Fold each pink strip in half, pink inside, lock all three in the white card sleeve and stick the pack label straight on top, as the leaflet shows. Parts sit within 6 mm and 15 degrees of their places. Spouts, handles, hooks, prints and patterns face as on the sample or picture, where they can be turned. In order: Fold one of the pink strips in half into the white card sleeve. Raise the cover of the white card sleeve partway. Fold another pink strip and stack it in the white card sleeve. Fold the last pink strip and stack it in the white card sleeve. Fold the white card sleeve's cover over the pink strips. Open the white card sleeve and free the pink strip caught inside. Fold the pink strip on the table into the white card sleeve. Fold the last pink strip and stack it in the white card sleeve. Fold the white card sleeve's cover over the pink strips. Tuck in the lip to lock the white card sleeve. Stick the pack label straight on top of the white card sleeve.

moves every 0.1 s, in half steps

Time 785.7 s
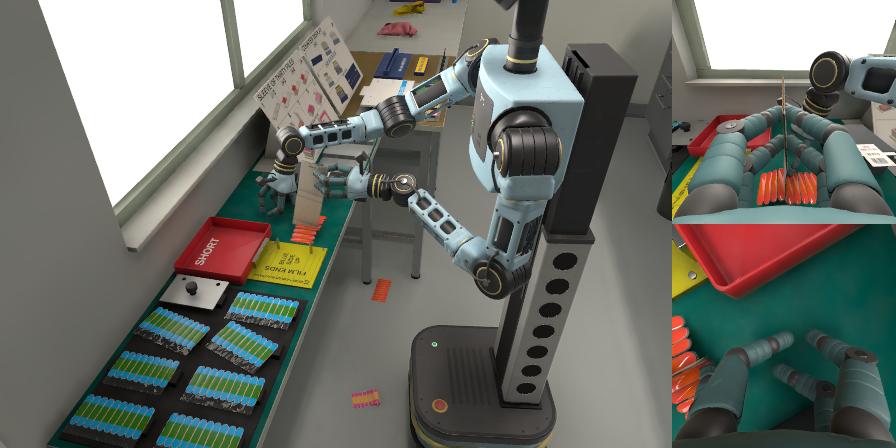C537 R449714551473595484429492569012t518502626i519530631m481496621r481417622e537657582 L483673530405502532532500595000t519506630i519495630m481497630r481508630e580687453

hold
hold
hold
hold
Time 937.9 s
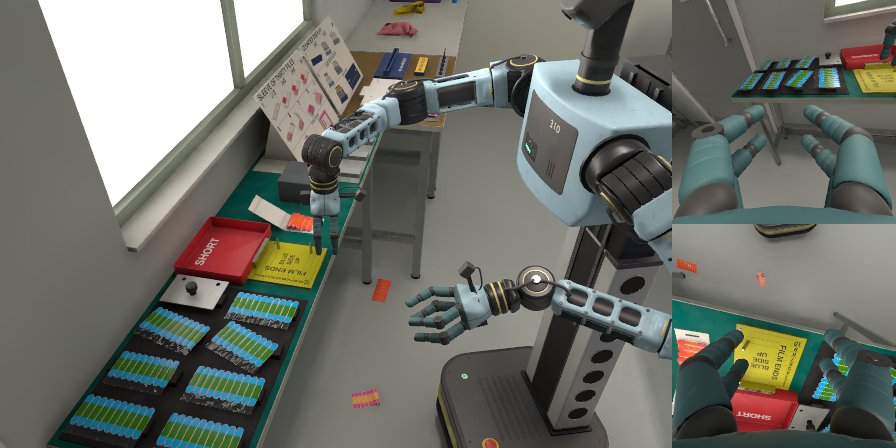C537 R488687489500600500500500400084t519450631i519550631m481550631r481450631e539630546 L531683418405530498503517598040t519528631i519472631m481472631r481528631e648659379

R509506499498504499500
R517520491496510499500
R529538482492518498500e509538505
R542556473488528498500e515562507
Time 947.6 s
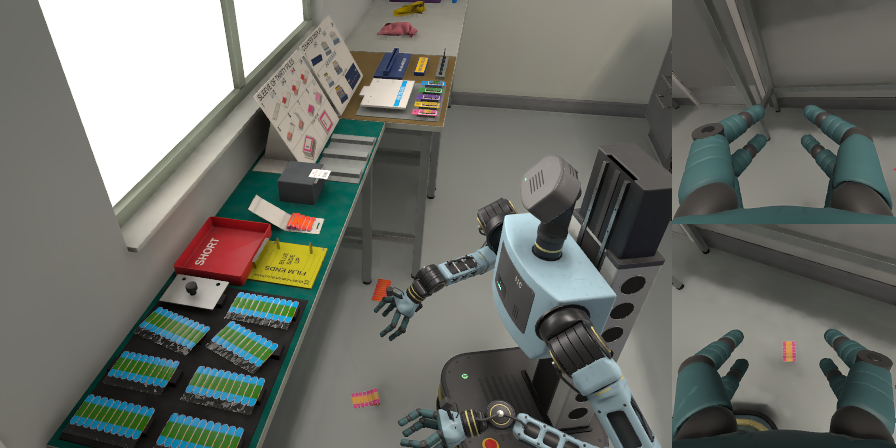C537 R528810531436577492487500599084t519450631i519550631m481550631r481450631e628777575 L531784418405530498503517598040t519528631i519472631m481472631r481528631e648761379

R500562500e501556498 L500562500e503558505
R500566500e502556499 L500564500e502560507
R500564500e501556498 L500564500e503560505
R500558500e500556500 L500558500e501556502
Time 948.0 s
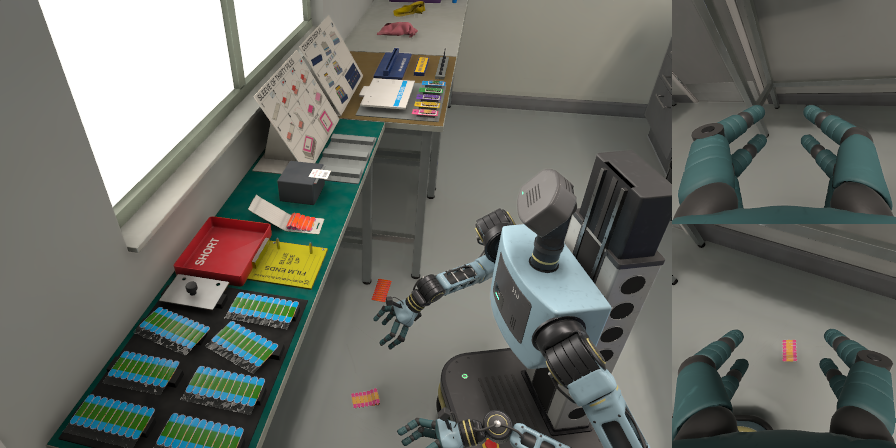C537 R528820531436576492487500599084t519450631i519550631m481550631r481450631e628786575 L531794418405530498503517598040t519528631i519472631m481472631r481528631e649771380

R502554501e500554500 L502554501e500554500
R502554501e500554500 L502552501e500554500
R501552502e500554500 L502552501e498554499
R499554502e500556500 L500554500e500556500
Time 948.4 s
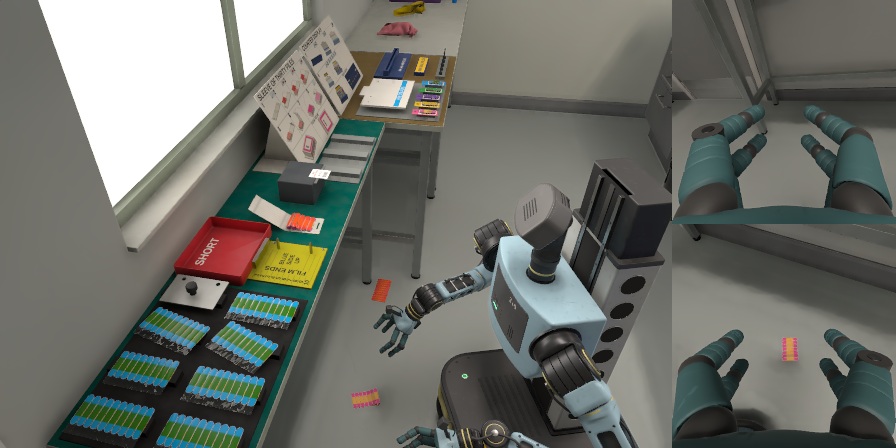C537 R528831531436577492487500599084t519450631i519550631m481550631r481450631e628795575 L532805418405530498503517598040t519528631i519472631m481472631r481528631e649780380

R500554500e498556499 L500554500e498554499
R500546500e498556501 L500546500e497552495
R500532500e496544501 L500532500e496538493
Re498526501
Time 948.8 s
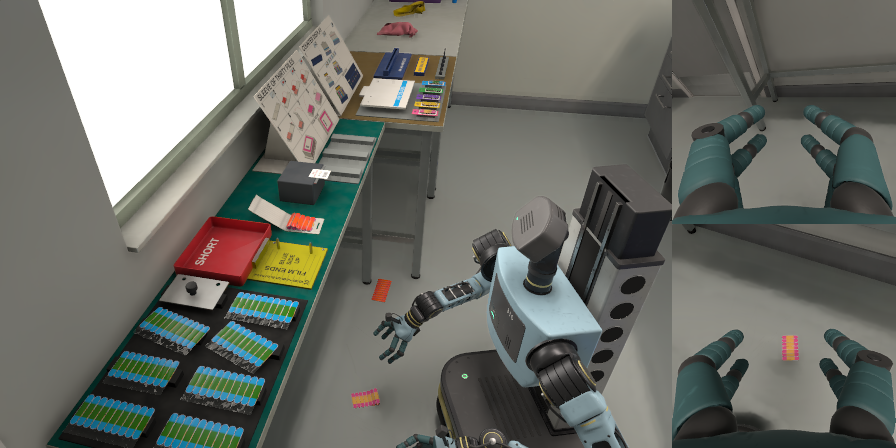C537 R528839531436577492487500599084t519450631i519550631m481550631r481450631e628805575 L531813418405530498503517598040t519528631i519472631m481472631r481528631e648789379

hold
hold
hold
R500516500
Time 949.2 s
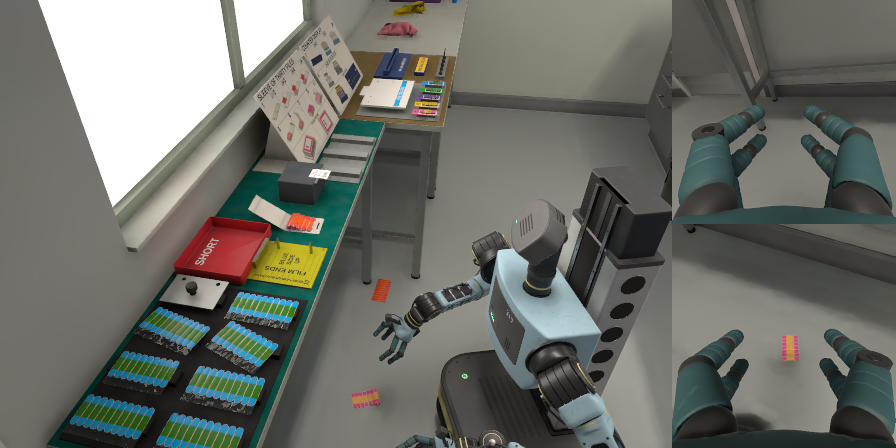C537 R528839531436576492487500599084t519450631i519550631m481550631r481450631e628806575 L531813418405530498503517598040t519528631i519472631m481472631r481528631e648789379

R498532499
R496560499501500498500
R496582499e500506487
R494602498e496508484
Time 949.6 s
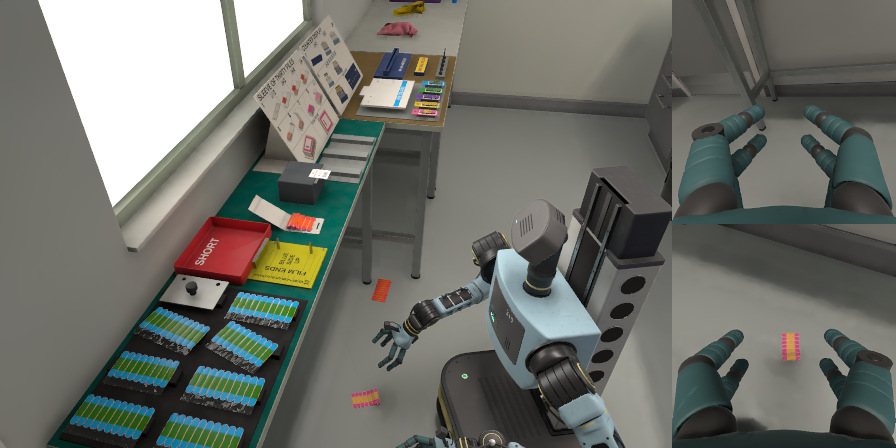C537 R527848531437577492487500599084t519450631i519550631m481550631r481450631e628806574 L531813418405530498503517598040t519528631i519472631m481472631r481528631e648789379

R494614500499502498500e493512481
R494620500e489516476
R494622500499500498500e483518472
R492622498e478520468
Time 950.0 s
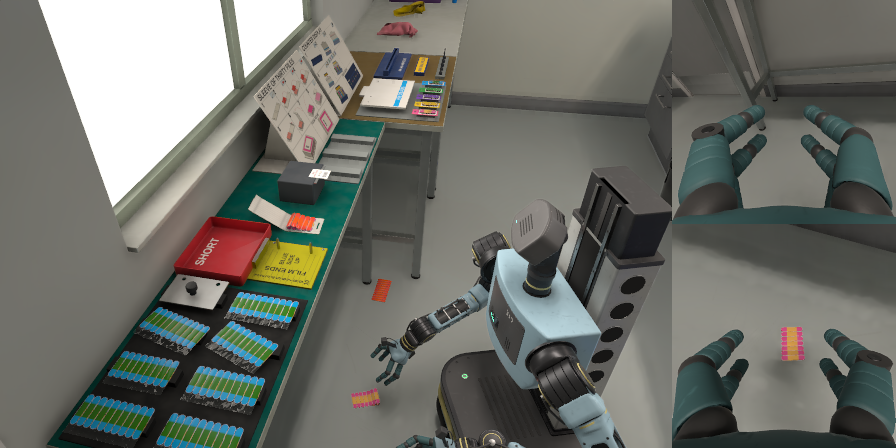C537 R526867531437578492488500599084t519450631i519550631m481550631r481450631e626809570 L531813418405530498503517598040t519528631i519472631m481472631r481528631e648790379

R494620498501500498500e473520465
R494612498501500498500
R496600499
R496576499
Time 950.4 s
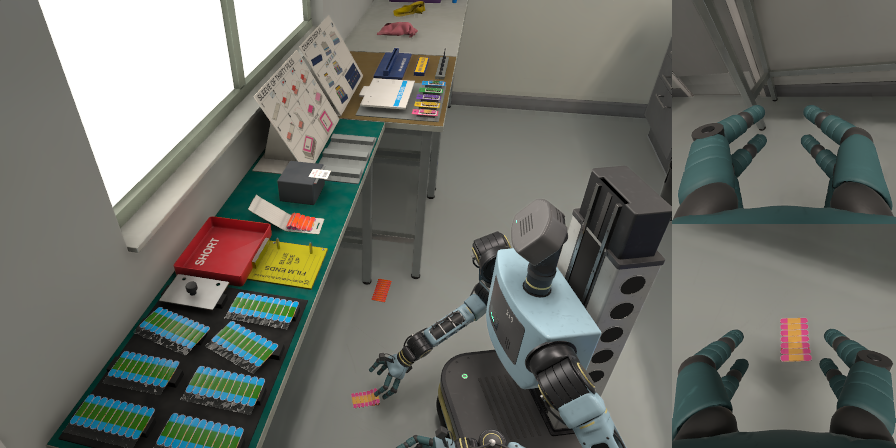C537 R524888531438578492488500599084t519450631i519550631m481550631r481450631e622812564 L531813418405530498503517598040t519528631i519472631m481472631r481528631e648789379

R498552499501500498500
R498528499
R500512500
hold
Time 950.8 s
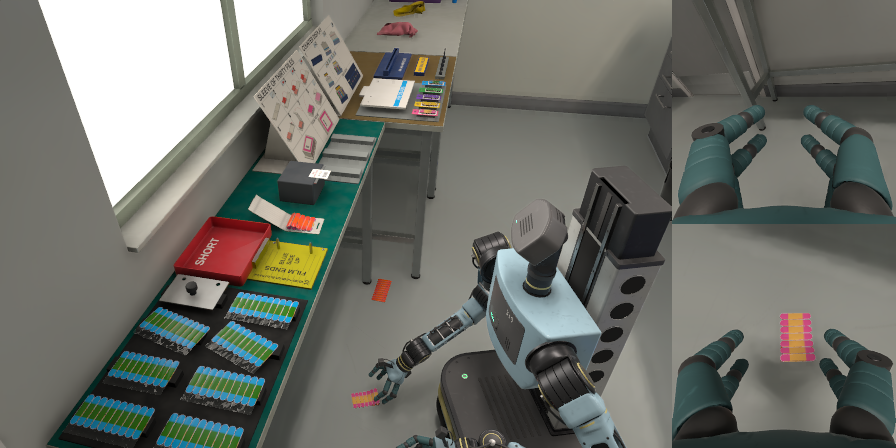C537 R524893531439579493488500599084t519450631i519550631m481550631r481450631e619814561 L531813418405530498503517598040t519528631i519472631m481472631r481528631e648789379

hold
R494510505500500494500
R485522508500500487500
R474542515503500478500
R467556519503500470500
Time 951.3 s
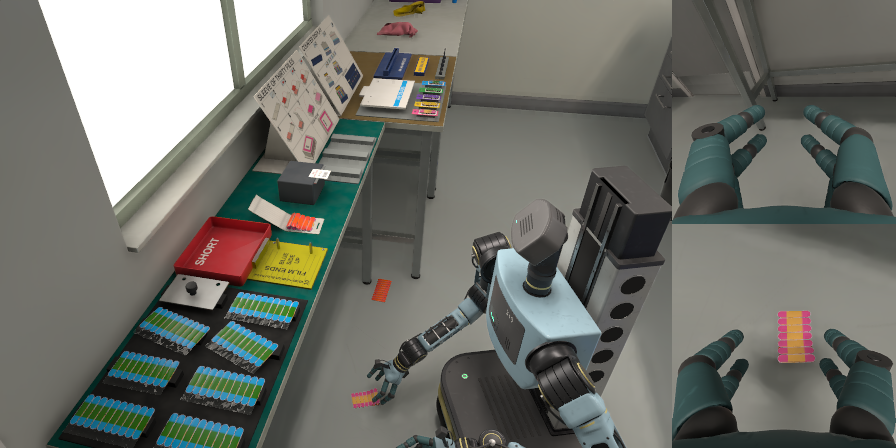C537 R523896532442581493488500599084t519450631i519550631m481550631r481450631e615814562 L531813418405530498503517598040t519528631i519472631m481472631r481528631e648789379

R466562523504500468500
R468562522503500470500
R476554516
R485544508502500488500
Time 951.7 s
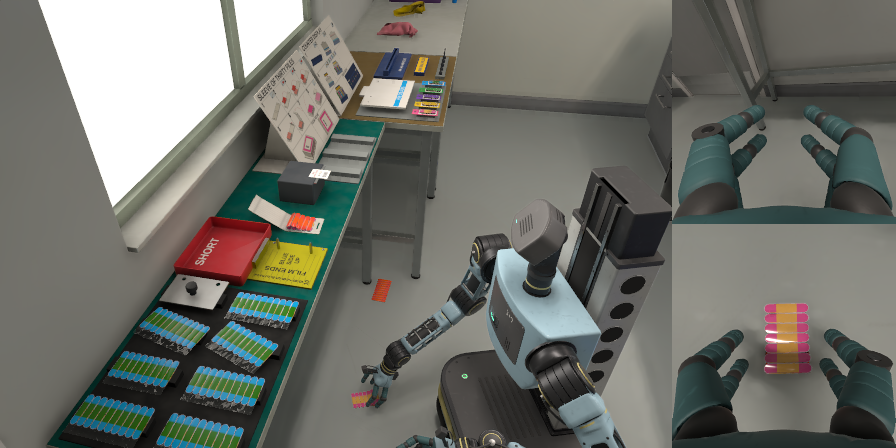C537 R518906535457590494488500599084t519450631i519550631m481550631r481450631e600815560 L531813418405530498503517598040t519528631i519472631m481472631r481528631e648789379

R493534502
R496526499
R499518498
hold
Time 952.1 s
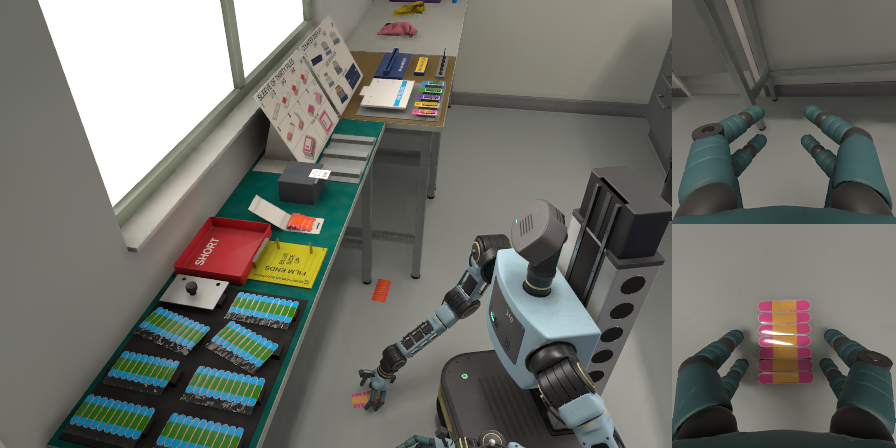C537 R516913536460592495488500599084t519450631i519550631m481550631r481450631e595815557 L531813418405530498503517598040t519528631i519472631m481472631r481528631e648789379

hold
R500502500
hold
hold
R501502502
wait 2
R501502502
hold
Rm500501500
Rr500501500
hold
Rt500496500i500503500m500499500r500506501
hold
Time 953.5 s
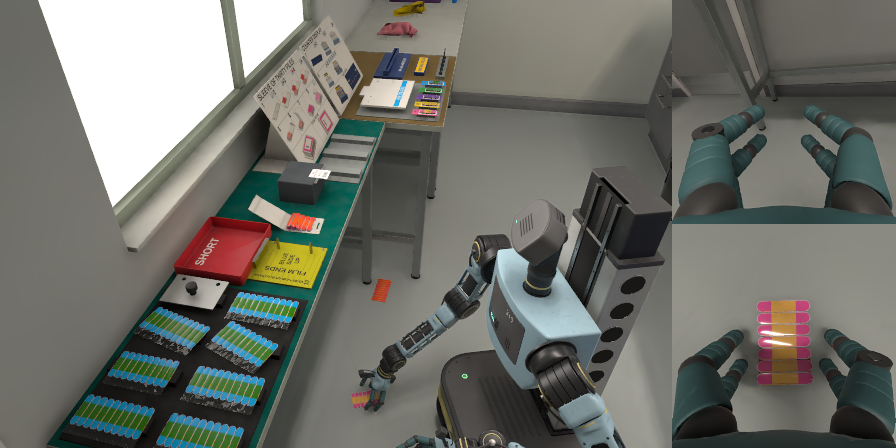C537 R516913536460592495488500599084t519450631i519550631m481549631r481449631e595815557 L531813418405530498503517598040t519528631i519472631m481472631r481528631e648789379

Ri500503500
Ri500503500r500504501
Rm500500501
Rm500500501r500503500
Rm500501500
hold
hold
Rr500501500
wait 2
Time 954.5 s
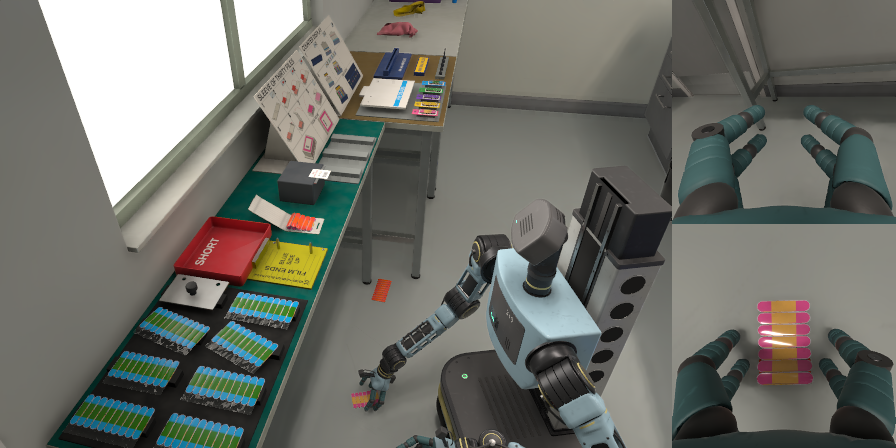C537 R516913536460592495488500599092t519446631i519554631m481549631r481451631e595815557 L531813418405530498503517598040t519528631i519472631m481472631r481528631e648789379

R499488502500500508500
R499470502498500514500e531500522
R498448501497500524500e551500530
R500432500495500530500
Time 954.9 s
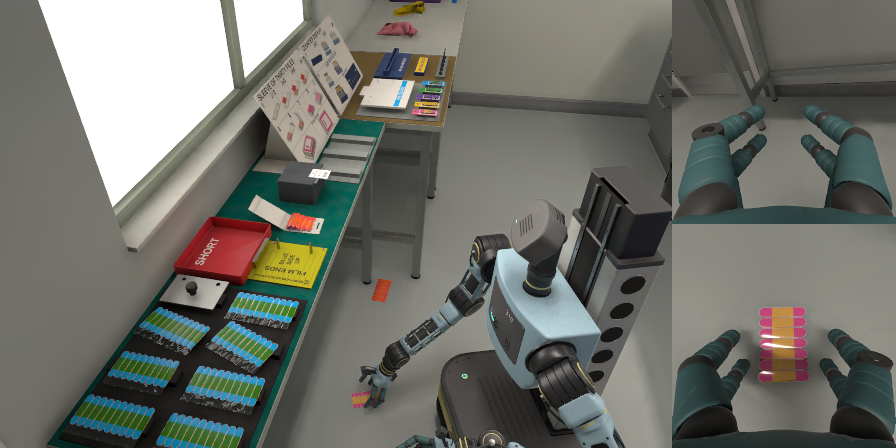C537 R516909536454589494488500599092t519446631i519554631m481550631r481452631e599815560 L531813418405530498503517598040t519528631i519472631m481472631r481528631e648789379

R506416500495500536500
R512402502496500541500
R520392504495500544500
R522388504495500544500
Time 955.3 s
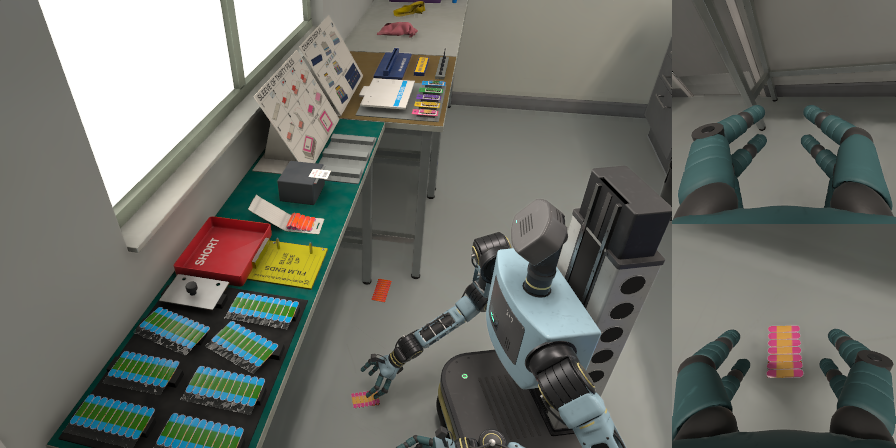C537 R518891536434575492488500599092t519446631i519554631m481550631r481452631e614814563 L531813418405530498503517598040t519528631i519472631m481472631r481528631e648789379

R524382505495500538500e598476509
R524378505496500532500e586472514
R524374505497500524500e573468522
R522374504499500518500e563468526
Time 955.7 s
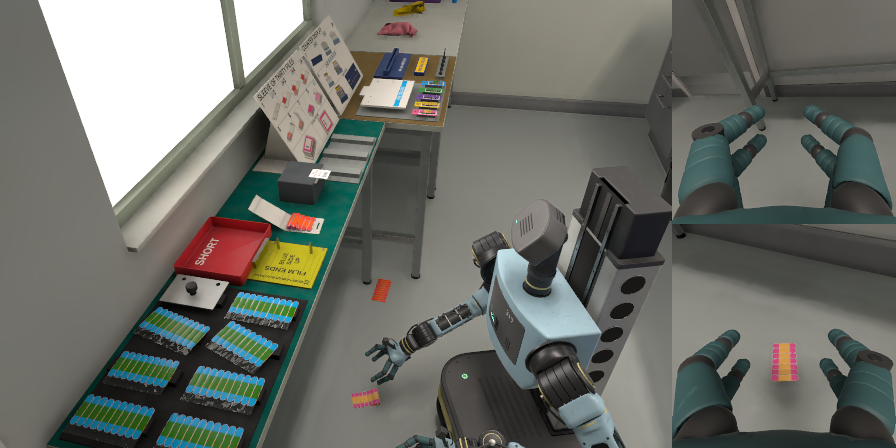C537 R521871537423563490488501599092t519446631i519554631m481550631r481452631e629809566 L531813418405530498503517598040t519528631i519472631m481472631r481528631e648790379

R520382504500500515500e551468524
R518394503499500510500e542470521
R514418502500500508500e531476516
R510442501e520484510
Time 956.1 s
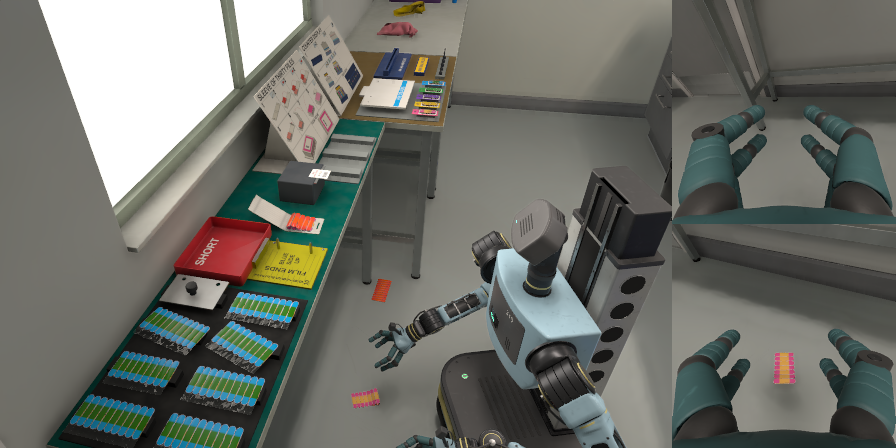C537 R524854537420559490487500599092t519446631i519554631m481550631r481452631e637804570 L531813418405530498503517598040t519528631i519472631m481472631r481528631e648789379

R506466502e511492505
R502484501e506496502
R500494500499502502500e502498501
R500498500e501500498
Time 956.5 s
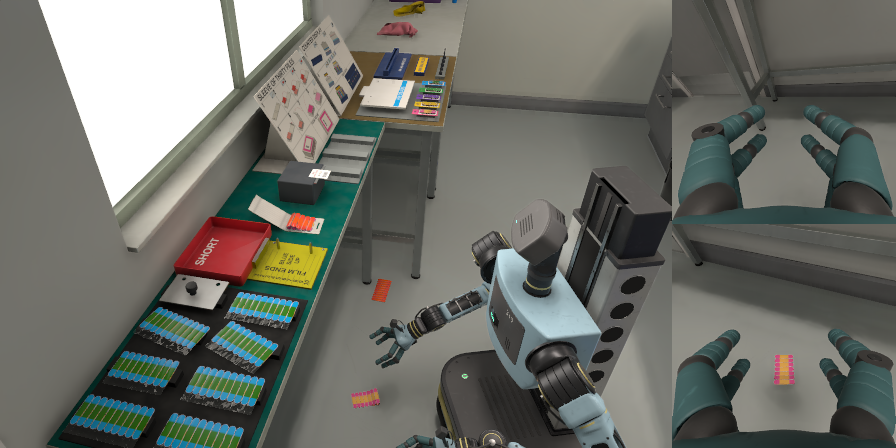C537 R525851537419558490488500599092t519446631i519554631m481550631r481452631e638803571 L531813418405530498503517598040t519528631i519472631m481472631r481528631e648789379

Re501500498
hold
R498508499501500498500t500504500i500496500m500498500
R496524501500500494500
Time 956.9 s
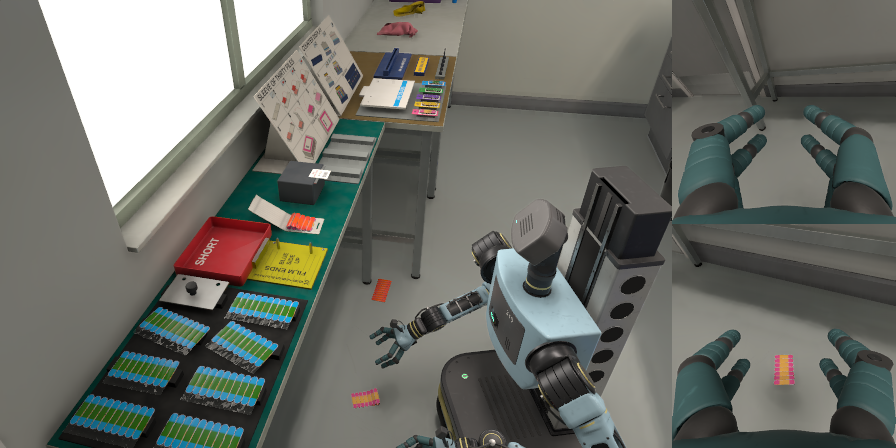C537 R524852537419558490488500599089t519448631i519553631m481549631r481452631e638803571 L531813418405530498503517598040t519528631i519472631m481472631r481528631e648789379

R492548500502500486500
R488576498503500478500t500503500i500496500
R484598497503500470500i500496500m500495500r500505500
R482614499504500466500i500498500m500499500r500500499
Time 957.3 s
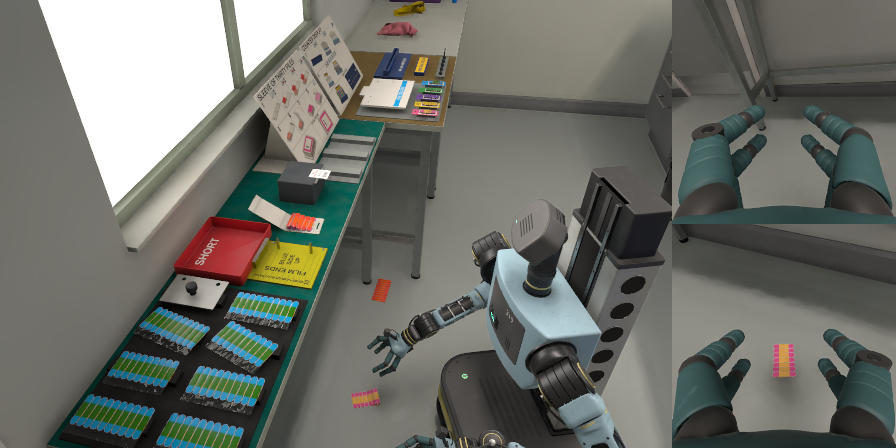C537 R522865537427568491488500599081t519451631i519549631m481547631r481453631e632807570 L531813418405530498503517598040t519528631i519472631m481472631r481528631e648789379

R482622499505498464500t500503500i500496500m500495500r500505500e415530497
R480624496505498462500t500501500i500499500m500502500r500498500e408528493
R482624499505500462500e404526485
R482624499503500461500i500501500
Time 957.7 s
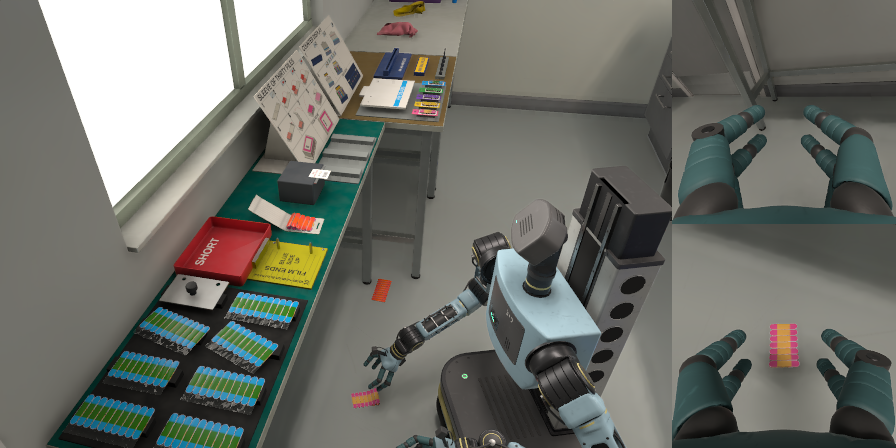C537 R520884536441580493488500599078t519453631i519547631m481546631r481454631e617812568 L531813418405530498503517598040t519528631i519472631m481472631r481528631e648790379

R482620499503500463500
R484612497504500468500
R488594498503500476500
R492572498
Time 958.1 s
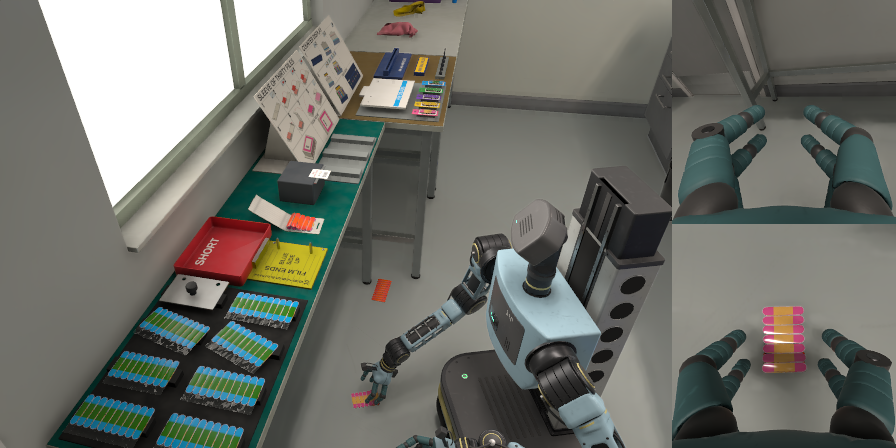C537 R517906536458591495488500599079t519453631i519548631m481548631r481452631e602815562 L531813418405530498503517598040t519528631i519472631m481472631r481528631e648790379

R494552498
R496538499
R498526499501500498500
hold
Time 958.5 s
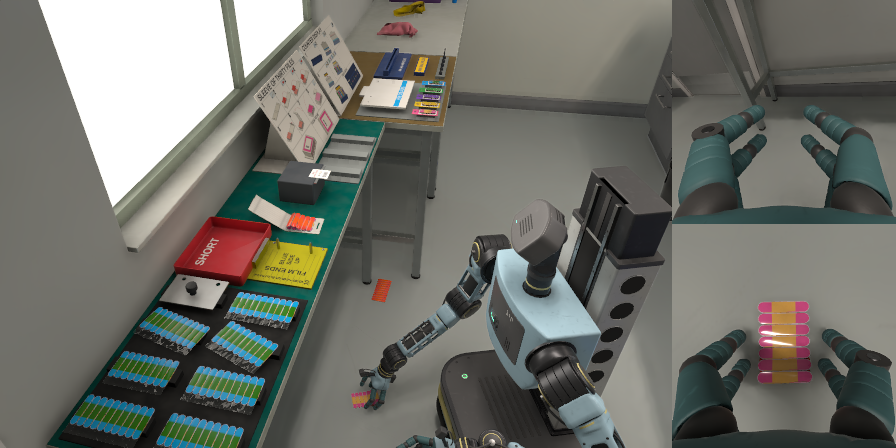C537 R516912536460591495488500599079t519453631i519548631m481548631r481452631e596815557 L531813418405530498503517598040t519528631i519472631m481472631r481528631e648790379

hold
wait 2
Rt500494500i500504500m500494501r500506501
hold
Rt500494500i500504500
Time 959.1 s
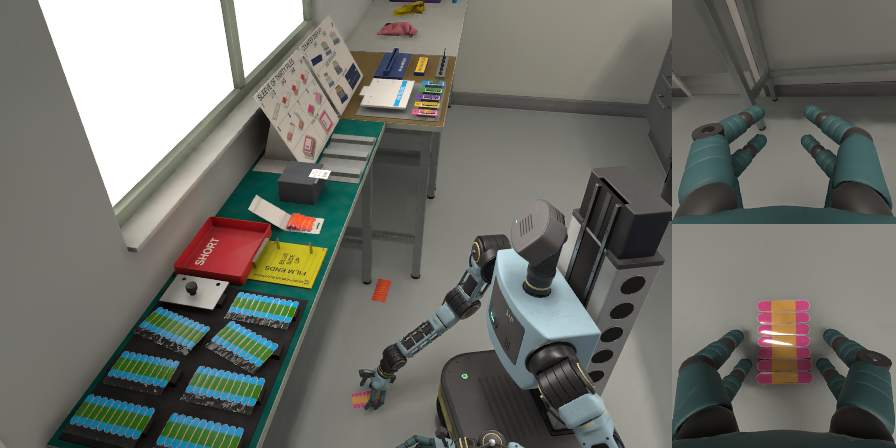C537 R516912536460591495488500599083t519450632i519549631m481546631r481454632e596815557 L531813418405530498503517598040t519528631i519472631m481472631r481528631e648790379

Ri500504499m500494500r500506500
Ri500504500m500494500r500506500
Ri500503500m500494500
Rm500494500
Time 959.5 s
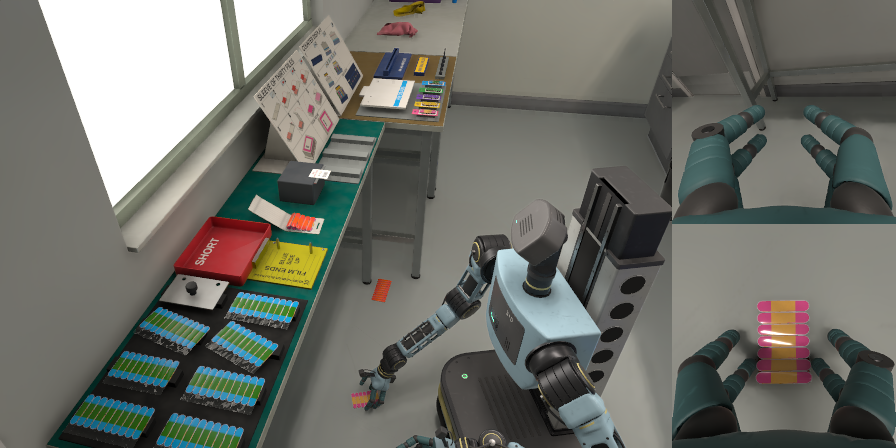C537 R516912536460591495488500599092t519446632i519554631m481539632r481460632e596815557 L531813418405530498503517598040t519528631i519472631m481472631r481528631e648790379

Rm500494500
hold
hold
R498486499498500508500m500496500
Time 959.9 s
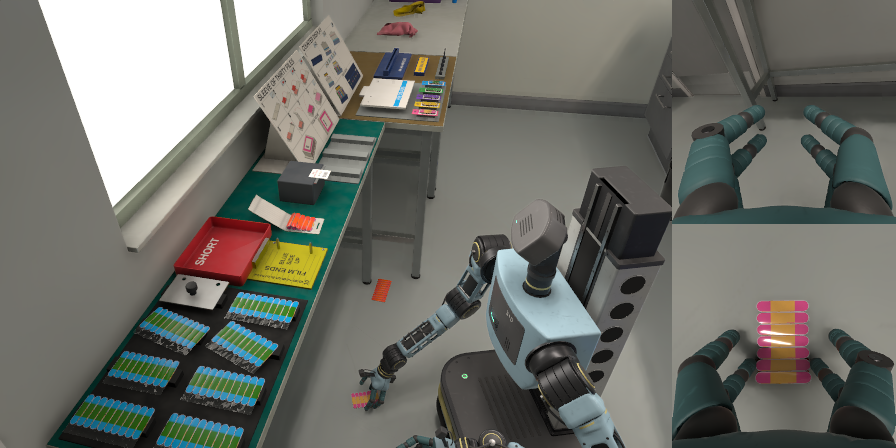C537 R516912536460591495488500599093t519446632i519555631m481538632r481460632e596815557 L531813418405530498503517598040t519528631i519472631m481472631r481528631e648790379

R498470501498500514500
R498448501497500524500
R499432502497500530500r500504500
R506416500495500536500e585494530
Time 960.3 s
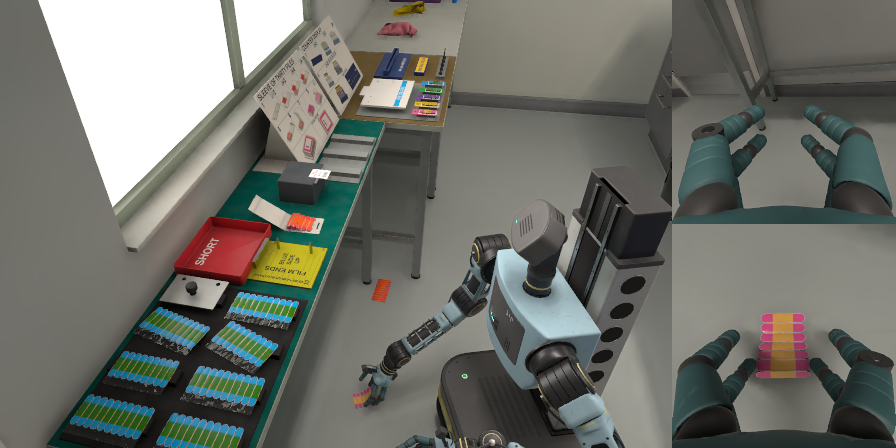C537 R516905536450587494488500599093t519446632i519555631m481538632r481459632e603815560 L531813418405530498503517598040t519528631i519472631m481472631r481528631e648790379

R514404502494500542500e597488525
R520394504495500544500e604484517
R522388503495500544500
R524384503495500536500
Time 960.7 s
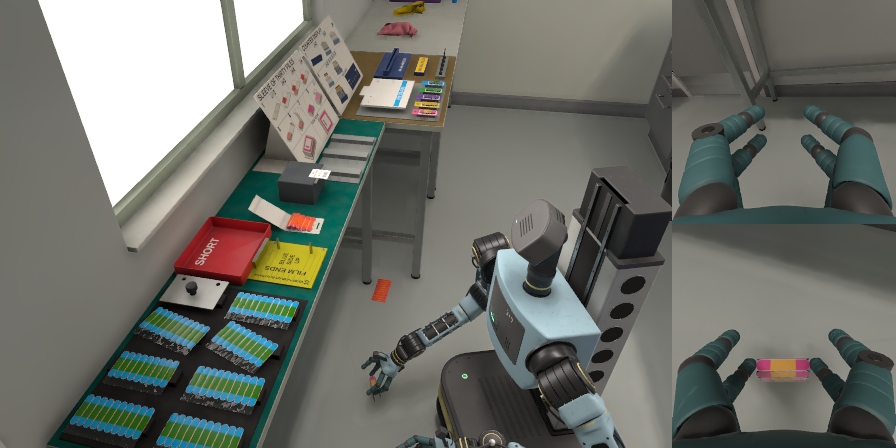C537 R518891536434574492488500599093t519446632i519555631m481538632r481460632e619813563 L531813418405530498503517598040t519528631i519472631m481472631r481528631e648790379

R524380505497500530500
R522376504497500522500
R522376504499500516500e560468522
R520384504498500512500e548468527
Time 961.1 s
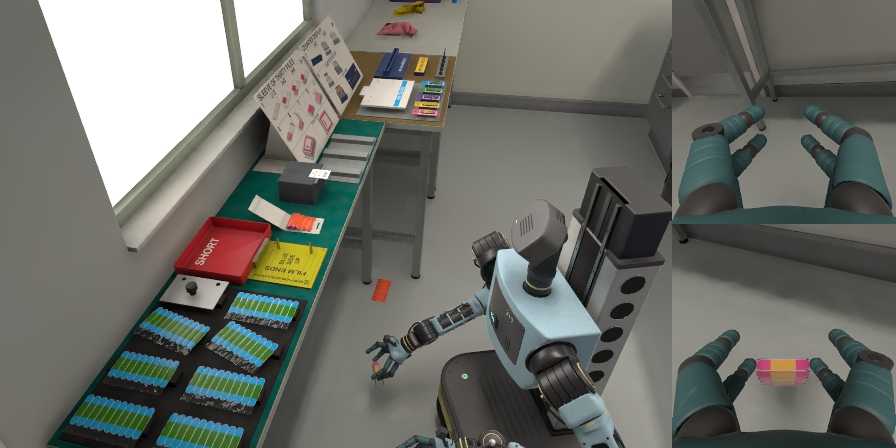C537 R521870537423563490488500599093t519446631i519555631m481538632r481460632e632808566 L531813418405530498503517598040t519528631i519472631m481472631r481528631e648790379

R518398503499500510500e541470525
R514420502500500508500e530478518
R510444501e520484510
R504468499499500504500e511492503
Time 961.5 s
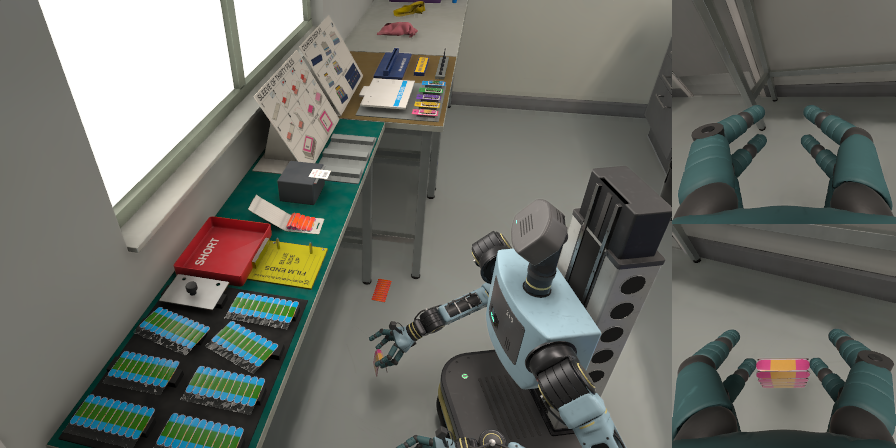C537 R524853537419558490488500599093t519446631i519555631m481538632r481460632e638804570 L531813418405530498503517598040t519528631i519472631m481472631r481528631e648790379

Re506496502
hold
hold
hold
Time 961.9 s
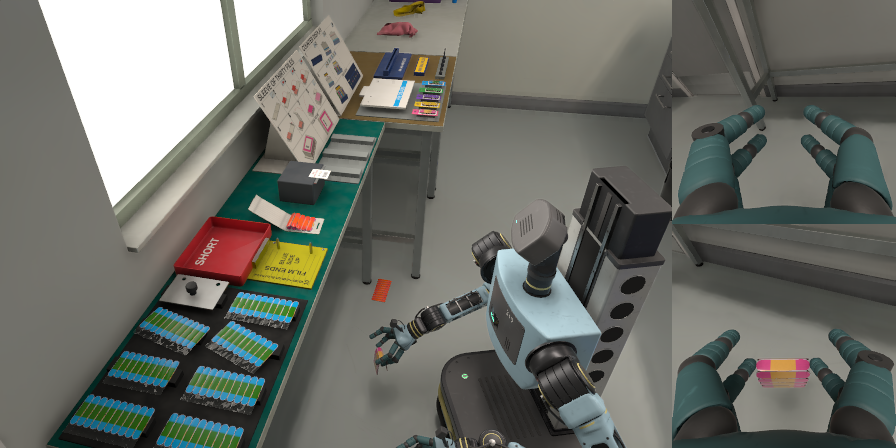C537 R525851537419558490488500599093t519446632i519555631m481538632r481460632e639803570 L531813418405530498503517598040t519528631i519472631m481472631r481528631e648790379

R500498500 L500498500
R500494500e500494500 L500494500e500494500
R500486500e500486500 L500486500e500486500
R500478500e501476498 L499478502e500478500
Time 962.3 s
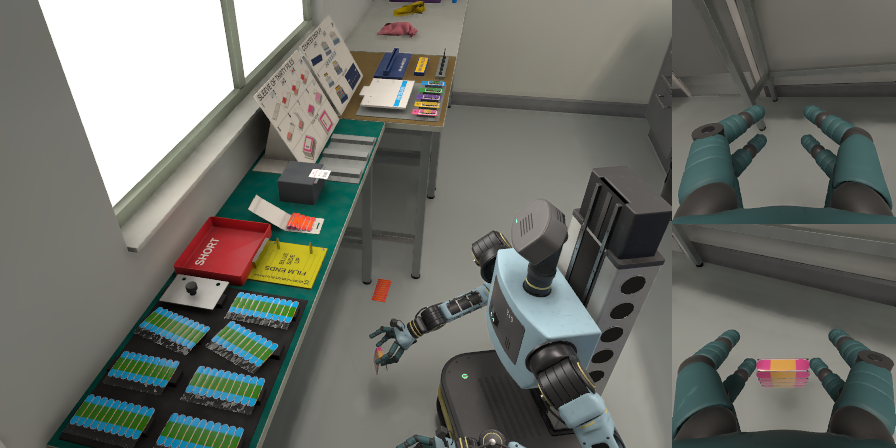C537 R524850537419558490488500599093t519446632i519555631m481538632r481460632e639803570 L531813418405530498503517598040t519528631i519472631m481472631r481528631e648789379

R500470500e501470498 L499470502e500470500
R500462500e500462500 L502462501e500462500
R500454500e500454500 L502454501e500454500
R502446501e500448500 L500446500e500448500
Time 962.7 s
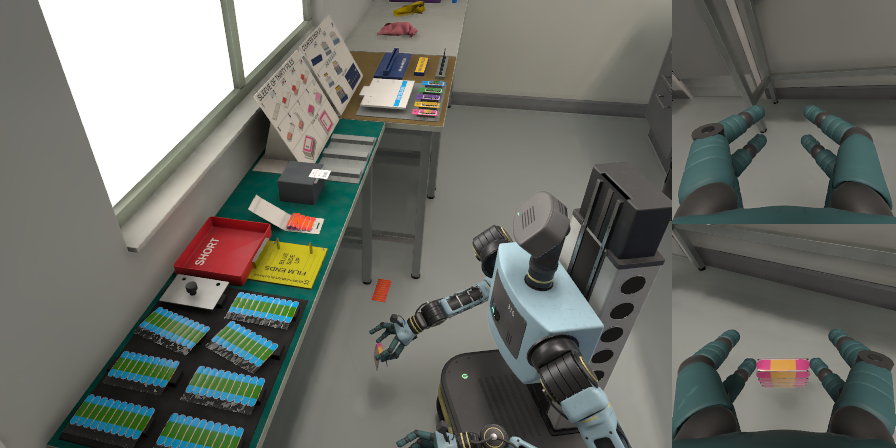C537 R524844537419558490488500599093t519446631i519555631m481538632r481460632e639797570 L531807419405530498503517598040t519528631i519472631m481472631r481528631e648783379

R502440501e501444502 L500438500e499444498
R500436500e501444502 L500434500e499442496
R500438500e499444502 L500438500e499442498
R500440500e499444502 L500440500e501444498
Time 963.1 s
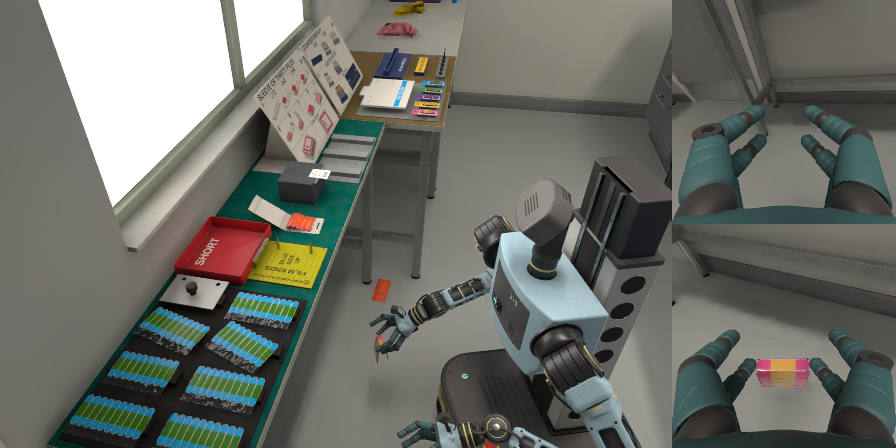C537 R525834537419558490488500599093t519446631i519555631m481538632r481460632e639787570 L531796419405530498503517598040t519528631i519472631m481472631r481528631e648773378

R500444500e500446500 L500444500e500446500
R500446500e500446500 L500444500e500446500
R500446500e500446500 L500446500e500446500
R500444500e500446500 L500444500e500446500
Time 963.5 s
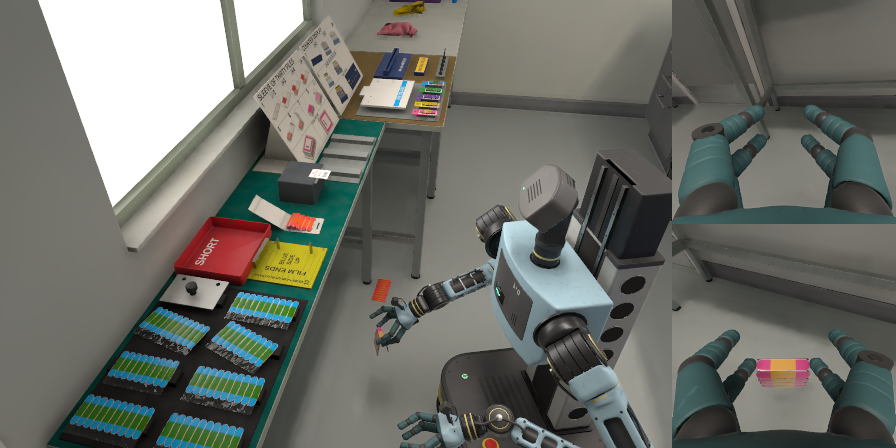C537 R525825537419558490488500599093t519446631i519555631m481538632r481460632e639778570 L531787419405530498503517598040t519528631i519472631m481472631r481528631e648764378

R500446500e500446500 L500446500e502446501
R499446502e500446500 L500446500e500446500
R500448500e500446500 L502448501e502446501
R500448500e501446498 L502448501e502446501
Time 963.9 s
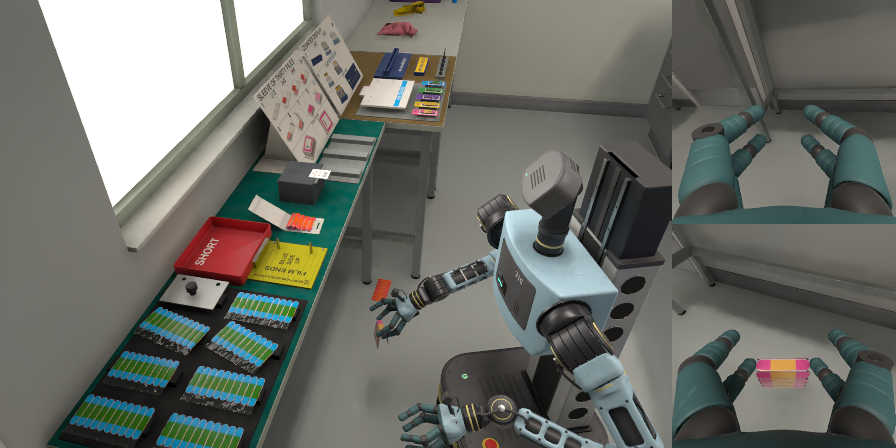C537 R524816537419558490488500599093t519446632i519555631m481538632r481460632e639769570 L531778418405530498503517598040t519528631i519472631m481472631r481528631e648755378

R502446501e500446500 L502446501e500446500
R502446501e500446500 L500446500e500448500
R500446500e500448500 L500446500e500448500
R500448500e500448500 L500446500e500448500
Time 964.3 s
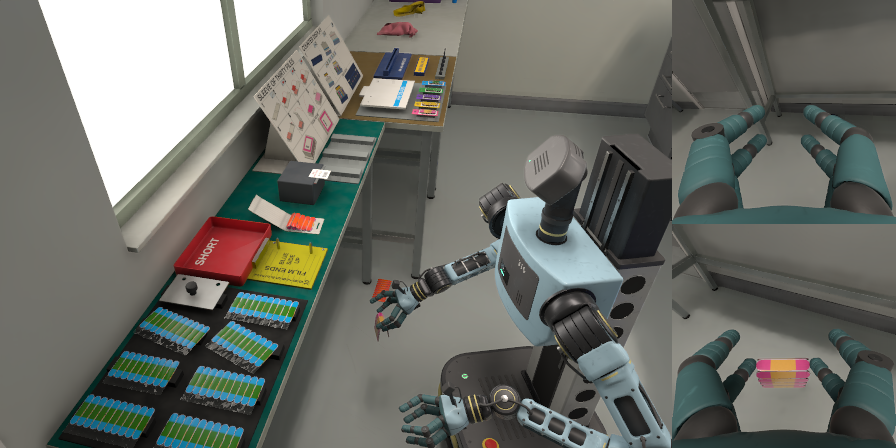C537 R525807537419558490488500599093t519446631i519555631m481538632r481460632e639760570 L531769418405530498503517598040t519528631i519472631m481472631r481528631e648746378

R500448500e500448500 L500448500e500448500
R500448500e500448500 L500448500e500448500
R500448500e500448500 L500448500e499448502
R500448500e501448498 L500448500e499448502
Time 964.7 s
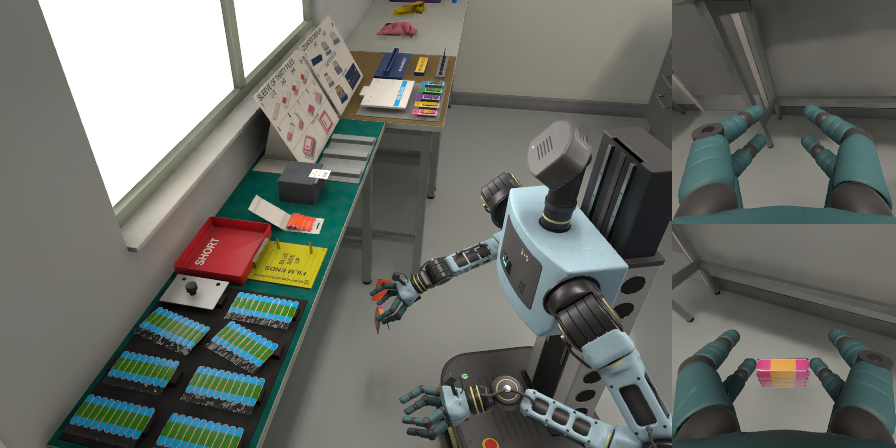C537 R525798537419558490488500599093t519446631i519555631m481538632r481460632e639752570 L531760418405530498503517598040t519528631i519472631m481472631r481528631e648737378

R500446500e500446500 L500444500e500446500
R500446500e500446500 L500446500e500446500
R500444500e500446500 L501444502e500446500
R501446502e500446500 L501446502e500446500
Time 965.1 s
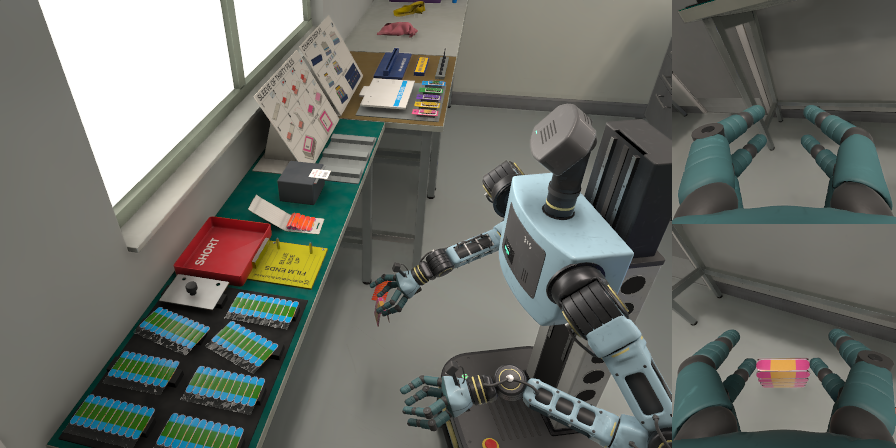C537 R524789537419558490488500599093t519446631i519555631m481538632r481460632e639743570 L531751418405530498503517598040t519528631i519472631m481472631r481528631e648728378

R501444502e500446500 L500444500e500446500
R500448500e500446500 L500446500e500446500
R500448500e500446500 L500446500e500446500
R500448500e500446500 L500448500e502446501
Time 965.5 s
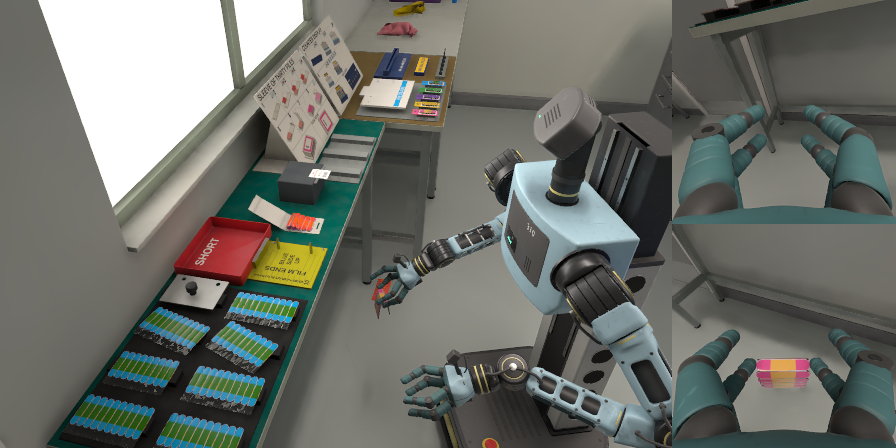C537 R524780537419558490488500599093t519446632i519555631m481538632r481460632e639734570 L531742419405530498503517598040t519528631i519472631m481472631r481528631e648719378

R500446500e500446500 L500448500e501446502
R500444500e500446500 L500444500e500446500
R500444500e500446500 L502444501e500446500
R500446500e500446500 L502446501e500446500
